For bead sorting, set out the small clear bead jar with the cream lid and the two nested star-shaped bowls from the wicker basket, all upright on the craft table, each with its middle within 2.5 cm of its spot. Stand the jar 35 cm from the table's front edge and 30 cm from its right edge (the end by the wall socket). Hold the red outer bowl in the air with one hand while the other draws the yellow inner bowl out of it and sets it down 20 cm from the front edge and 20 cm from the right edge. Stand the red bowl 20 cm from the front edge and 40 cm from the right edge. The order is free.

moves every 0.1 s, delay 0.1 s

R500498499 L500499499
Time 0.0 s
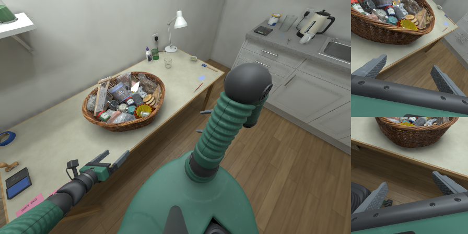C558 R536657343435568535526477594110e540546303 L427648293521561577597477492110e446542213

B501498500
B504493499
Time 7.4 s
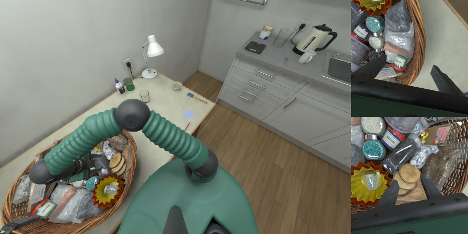C558 R400661282496596527484473595051e470569297 L365646215475596511477505403110e450541203

R513521449489506485500 L501499475490513505500
R514521451489507485500 L501499476490513505500
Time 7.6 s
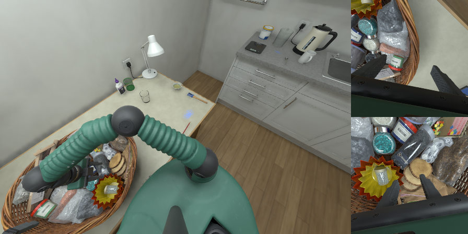C558 R402665272506598520486481597051e465574295 L365645210473596507469498405110e451540203

R515520455490507485500 L501498478491512505500
R513517460491505487500 L501497482492510504500
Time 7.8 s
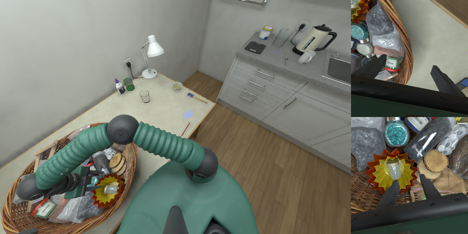C558 R405670262518598512490490599051e460581292 L365646206470595504460491409110e453540202

R510513470493504491500e486528489 L501497486494507503500
R508508481496503494500e491522495 L502498491496504502500
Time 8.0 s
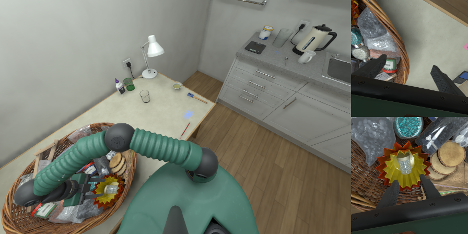C557 R408674254527596505492497600051e456588289 L365645202467594501454485412110e454540202

R505503492 L502499496498502501500
R502500498499500499500
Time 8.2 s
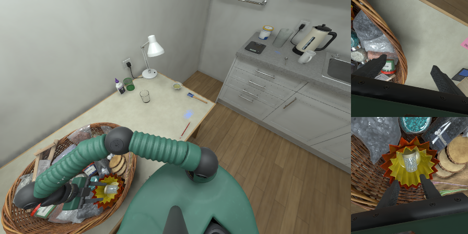C557 R409675251531595503494499600051e454593288 L365645200466594500452483414110e455540201

R501498500
hold
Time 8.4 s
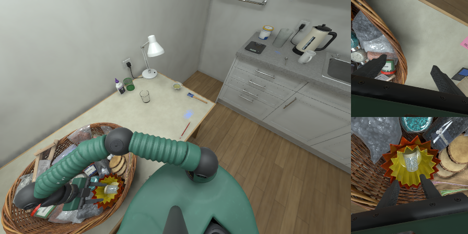C558 R409675251531595502494499600051e454594287 L365646200466594500452482414110e455540201

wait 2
L502497501
R503497501 L503496501
